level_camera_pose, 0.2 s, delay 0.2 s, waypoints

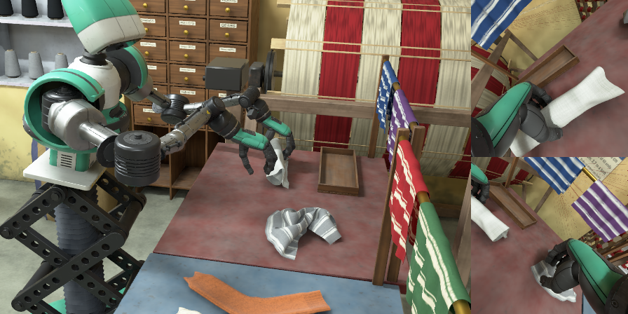R 83 577 1300, 18 98 1, 98 -18 8, 28, tips 15 25 125, 21 68 125, 4 68 125, -13 69 122, -27 71 109. L 169 654 1589, 4 100 0, -99 4 12, 44, tips 15 -6 124, 22 -65 126, 4 -65 124, -13 -61 122, -28 -90 109. Base. Camera 1513, 1 39 92, 100 -3 0
R521644575518598501598482508028t500500500i500500500m500500500r500500500l500500500 L542663647504600500401504512044t500500500i500500500m500500500r500500500l500500500 B500500500

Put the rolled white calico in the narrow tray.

R521644575517599501598483507029l500501500 L543662648504600500401504512029t500487500i499509498r500501500 B500501500
